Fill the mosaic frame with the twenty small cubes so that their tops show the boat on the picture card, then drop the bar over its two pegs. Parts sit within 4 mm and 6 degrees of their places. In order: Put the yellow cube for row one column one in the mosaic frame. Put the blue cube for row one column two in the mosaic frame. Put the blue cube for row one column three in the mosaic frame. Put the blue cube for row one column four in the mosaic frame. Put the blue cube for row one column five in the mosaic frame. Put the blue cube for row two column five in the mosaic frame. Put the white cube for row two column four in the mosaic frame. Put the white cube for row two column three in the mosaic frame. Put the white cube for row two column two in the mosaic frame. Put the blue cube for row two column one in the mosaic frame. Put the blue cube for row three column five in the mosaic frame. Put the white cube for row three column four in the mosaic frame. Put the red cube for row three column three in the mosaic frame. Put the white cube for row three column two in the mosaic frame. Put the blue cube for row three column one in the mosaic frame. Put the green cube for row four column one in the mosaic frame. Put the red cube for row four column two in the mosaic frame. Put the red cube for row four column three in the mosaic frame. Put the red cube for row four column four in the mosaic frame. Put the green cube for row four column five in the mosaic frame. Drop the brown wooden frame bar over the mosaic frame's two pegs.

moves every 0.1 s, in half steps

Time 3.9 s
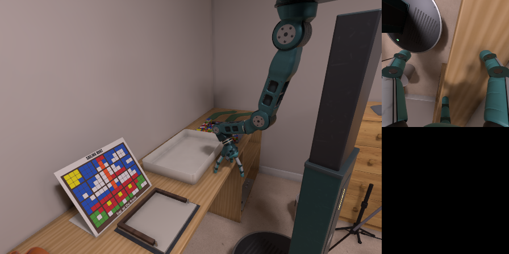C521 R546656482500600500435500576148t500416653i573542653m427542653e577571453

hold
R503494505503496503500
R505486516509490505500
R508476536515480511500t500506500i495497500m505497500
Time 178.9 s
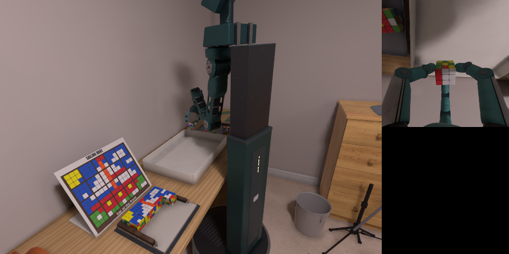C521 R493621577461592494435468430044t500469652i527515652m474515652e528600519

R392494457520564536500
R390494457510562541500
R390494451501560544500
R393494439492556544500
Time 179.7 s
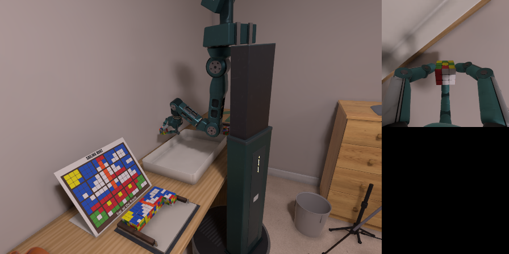C521 R447618551432562539431428497044t500469652i526515652m474515652e528601506

R431498392468534530500
R444500386467534523500
R454500379467532519500
R466500374468530515500
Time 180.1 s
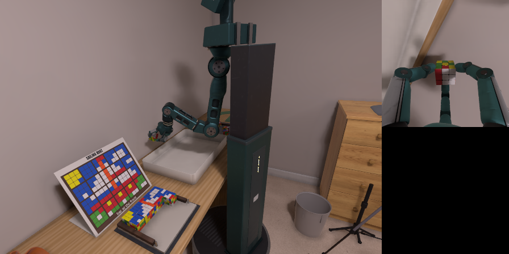C521 R435618527432559543449420531044t500469652i526515652m474515652e523600504

R477502373470530509500
R490502371473530506500
R500502372476528503500
R511502371479528500500
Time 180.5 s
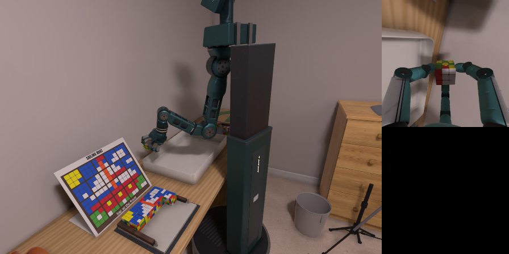C521 R433618499439564547463425556044t500469652i526515652m474515652e517599498

R519500374482526496500
R529502375485524495500
R537502377486522491500t500512496i484490493m515492494
R542502379485520489500
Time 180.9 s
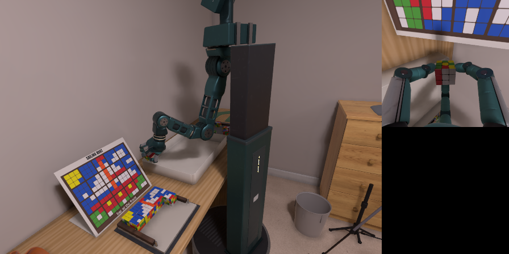C521 R438619475449571549472432568044t500469652i526515652m474515652e511596487

R546502382485516487500
R549504385482510484500
R549504385477504480500
R548508387470500476500
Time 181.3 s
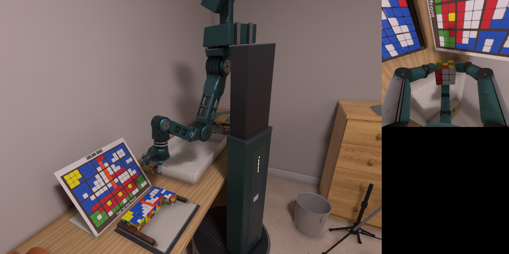C521 R450620446464583543472446580044t500469652i526515652m474515652e508592476

R548512387465494472500
R548520389460490466500i484489493m515492494
R548526394459488464500i484489493m515492494
R543532411463488465500i484489493m515492494
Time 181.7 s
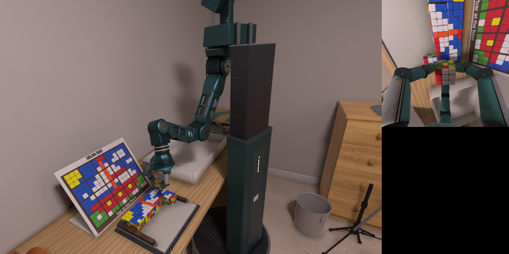C521 R460624423481596521460473587044t500469652i526515652m474515652e505589471

R536536427468490469500i484489493m515492494
R520536456477494480500i484489493m515492494
R509532480487498489500i484489493m515492494
R502520494i484489493m515492494
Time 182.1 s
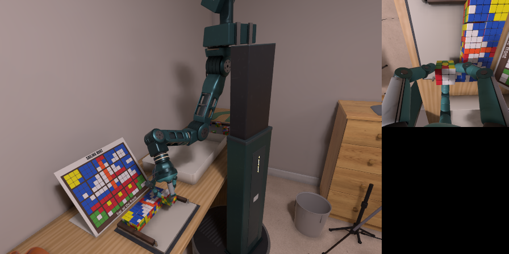C521 R467632409500600501452499588044t500469652i526515652m474515652e504588471

Ri484489493m515492494
Ri484489493m515492494
Ri484489493m515492494
R500500500i484489493m515492494
Ri484489492m515492494
Ri484489492m515492494
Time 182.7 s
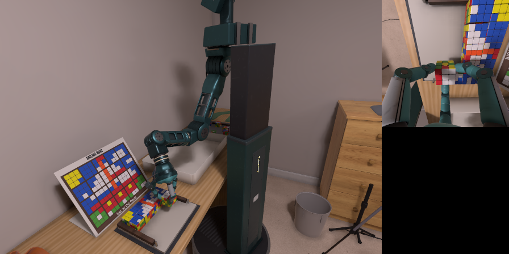C521 R467633409500600500452500588044t500469652i526515652m474515652e504589471

Ri484489493m515492494
R500502500i485489493m515492494
R500516500500498500500i485489493m515492494
R502534501i485489493m515492494
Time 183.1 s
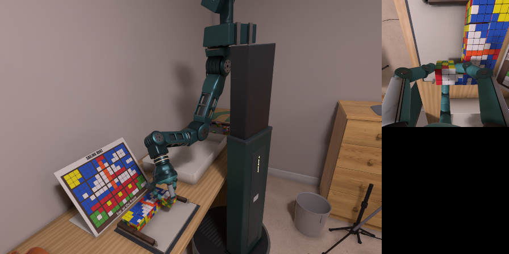C521 R467635409500600500451500587044t500469652i526515652m474515652e504589471

R503542503i485489493m515492494
R505540506i485489493m515492494
R505534506i485489493m515492494
R503526505t500509497i488491495m511494496
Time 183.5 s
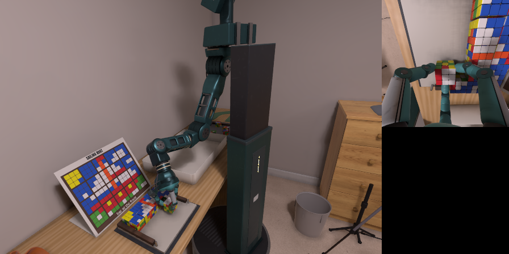C521 R468643410500600500451500587044t500469652i526515652m474515652e505590472

R499516502t500503499i496497499m504498499
R500508500t500499500i501500500m499500500
Rt500499500
R500496500t500498500i501501500m499501500
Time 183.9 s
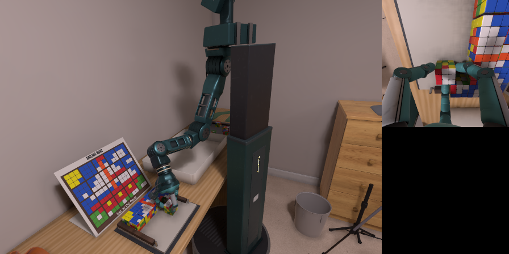C521 R468646410500600500451500587048t500467652i528516652m473516652e505590473

R500480500t500498500i501501500m498501500
R504466499t500498500i502501500
R528472492m498501500
R553488485m498501500
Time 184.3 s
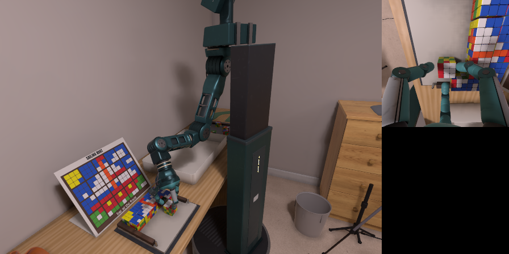C521 R470641409500600500451500587052t500465652i530517652m471517652e507590472

R565496481i501501500m498501500
R563500480t500499500m498501500
R548508486
R532514491
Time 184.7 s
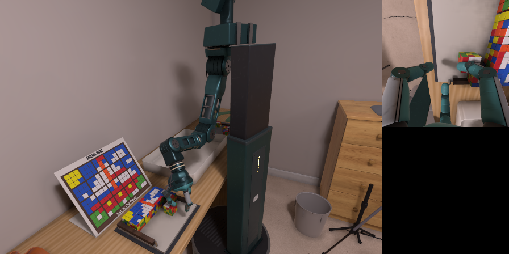C521 R483641405500600500451500587055t500464652i531518652m469518652e513593473

R516524497
R499530502
R481520513
R466506523
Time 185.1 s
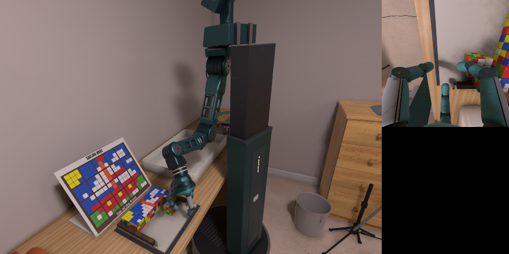C521 R483646406500600500451500587055t500464652i531518652m469518652e514593474

R463500524
R469498519
R482498511
R495500503
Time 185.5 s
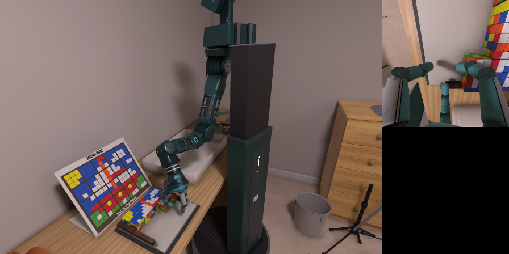C521 R477645410500600500451500587054t500464652i529516652m469518652e511593475

Ri503502501
Ri504502501
R499498502i504502501
R499480502i505503501
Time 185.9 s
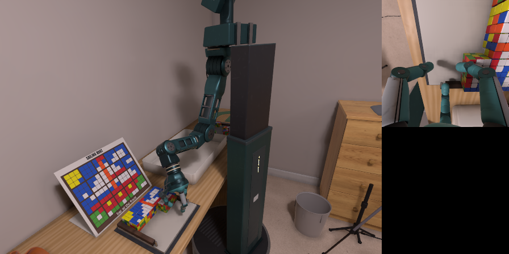C521 R477645410500600500451500587054t500464652i529517652m469518652e511593475

R497458503
R482444524501504504500i501501500
R463438549501510509500i499499500
R448436578505514512500
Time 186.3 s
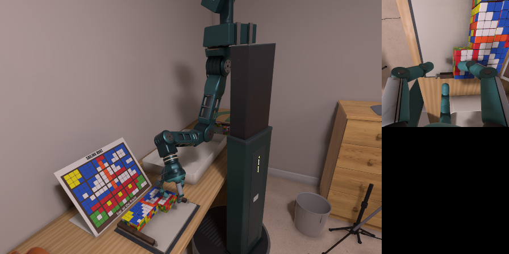C521 R473634415496600500454498589057t500464652i533519653m469518652e511594477

R438438596505516516500
R437460608505516518500
R440482611502512520500
R440494611501506523500
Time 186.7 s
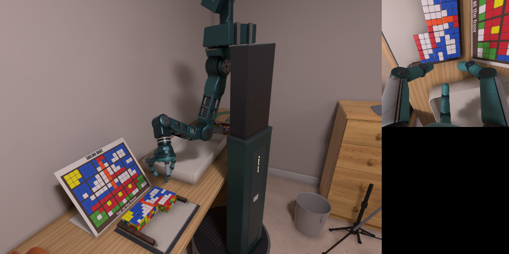C521 R459625438483599503465491593056t500464652i532518653m469518652e511596486

R440496611502498526500
R439494609503490530500
R437494608504480535500
R433494605507470538500
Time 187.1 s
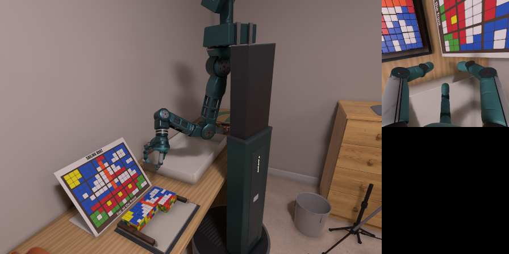C521 R445623462462592501461482590056t500464652i532518653m469518652e515599496

R433494605513464540500
R437492608523458541500
R442494610534456540500
R448494612543456537500
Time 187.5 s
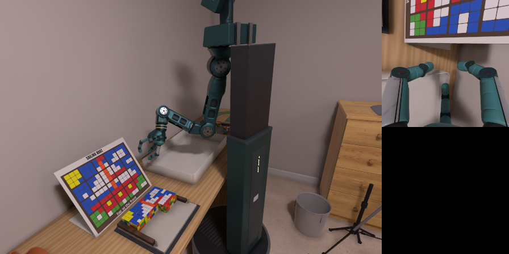C521 R431621485436577498445456571056t500464652i532518653m469518652e517599502

R458494615549458530500
R473494619556462522500
R486496624562466515500
R501498622563470505500
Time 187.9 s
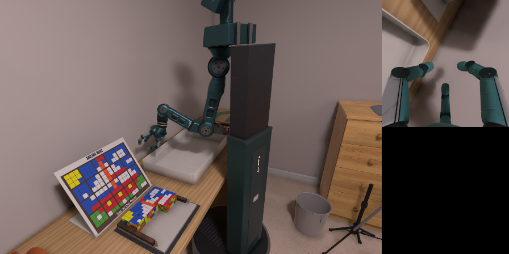C521 R424620512423564505440425529056t500464652i532518653m469518652e517599506

R516500622564474497500
R532500619561478488500
R546500613555480480500
R559502607551480472500
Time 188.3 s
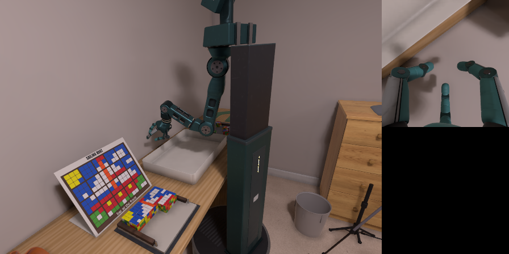C521 R431620538426565518433428484056t500464652i532518653m469518652e519600508

R569504601544480466500
R579504594538482460500
R587504588530482457500
R595506578521480454500
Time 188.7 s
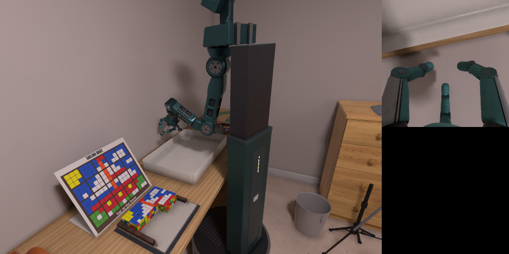C521 R449621559442577527421457456056t500464652i532518653m469518652e521600510

R601506572513478452500
R606506563506478454500
R608506557499478456500
R612508550491478455500
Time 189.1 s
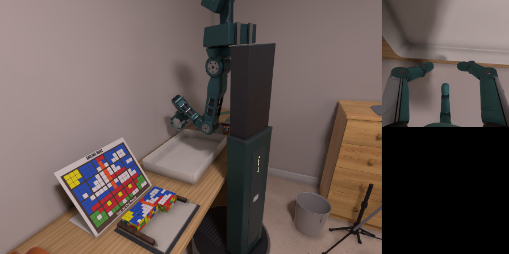C521 R473623573467592523421486441056t500464652i532518653m469518652e523600513

R615508547484480459500
R616508543478480464500
R617506541472480468500
R616500543469482478500
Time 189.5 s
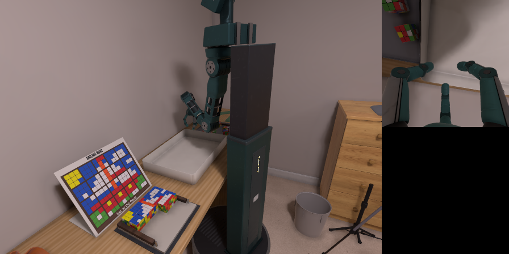C521 R499625581491600503428495430056t500464652i532518653m469518652e524599520

R618498546471484485500
R616496551476486490500
R614496557478490495500
R610496562485492500500
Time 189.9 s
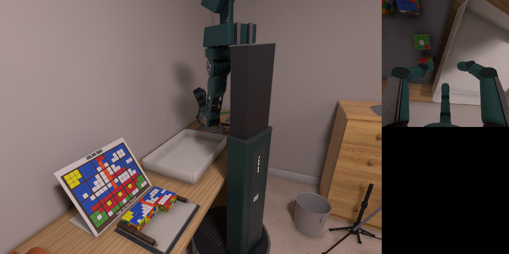C521 R525625592498598482435485425056t500464652i532518653m469518652e528596532

R608496563495494503500
R607498567
R606500569506498500500
R604502569513496500500
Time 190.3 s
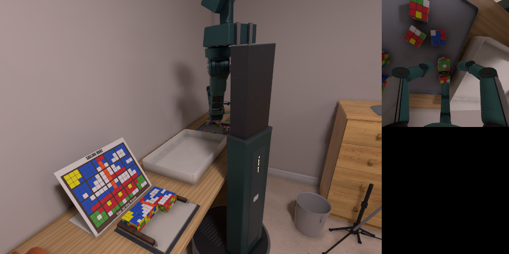C521 R549624606497598480438483424056t500464652i532518653m469518652e537591544

R604502569517498499500
R605502567518498497500
R605504565518498495500
R609506561521498494500
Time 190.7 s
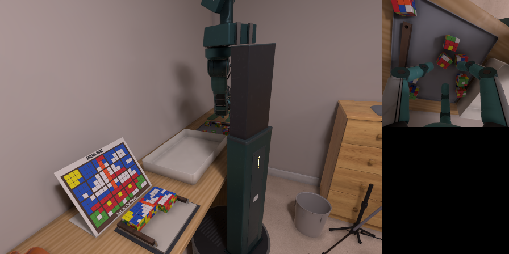C521 R572625621498600491439492421056t500464652i532518653m469518652e547586551

R610510558521498492500
R610522551522498490500
R606532548520498490500
R594540540518498489500
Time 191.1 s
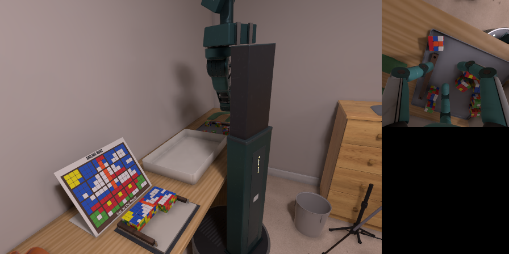C521 R597629632504600505440507420056t500464652i532518653m469518652e558580555

R576546530516498490500
R545552518510500495500
R520550510506500495500
R505532504
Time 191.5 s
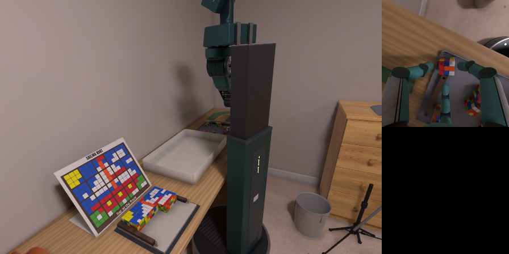C521 R609640637509599512441515421056t500464652i532518653m469518652e563575558

R497510501
hold
hold
hold
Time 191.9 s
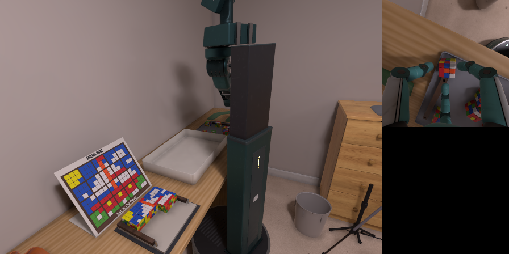C521 R609641637510599512441516421056t500464652i532518653m469518652e563575558

R497520501
R496538501
R496538501
R499528502t500502500i497498500m502499500
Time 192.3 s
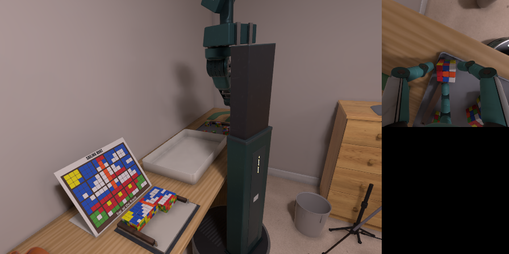C521 R608647637509599512441516421056t500464652i532518653m469518652e564573559

R500518500t500504500i495497500m504498500
R500508500
Rt500504500i495497500m504498500
R500502500t500501500i497498499m502499500
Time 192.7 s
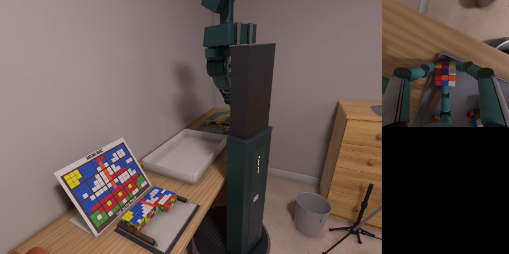C521 R608650637510599513441516421048t500467652i528516653m473516652e565572561

Rt500506498i491495496m507496497
Rt500511496i485491493m513492494
R498498499t500513496i483490493m515492494
R498478499i484491494m513492495
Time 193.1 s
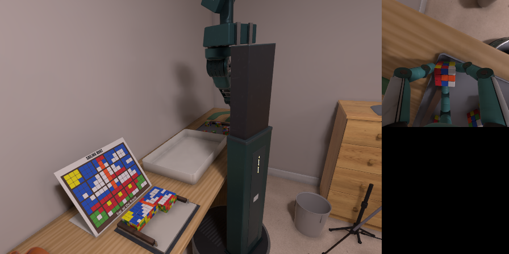C521 R608650637510599512441516421044t500468652i526515652m475514651e564572561

R489454501
R463438505501496503500
R431432507501492504500
R401432509499488504500
